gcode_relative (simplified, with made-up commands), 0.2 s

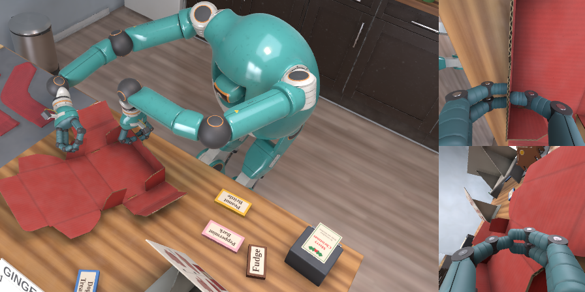R 686 -89 100, 24 91 -33, 56 -41 -72, 0, tips 0 -6 129, 12 3 130, -12 3 130. L 484 -62 51, -8 -1 -100, 100 0 -8, 0, tips 0 4 124, 12 -12 128, -12 -11 128. Base. Camera 1001 817 1128, -50 -48 -72, -77 63 12

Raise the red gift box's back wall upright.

T1 G91 G1 X-16.5 Y0.4 Z3.1 A0.0 B-6.7 C4.2 S0.0
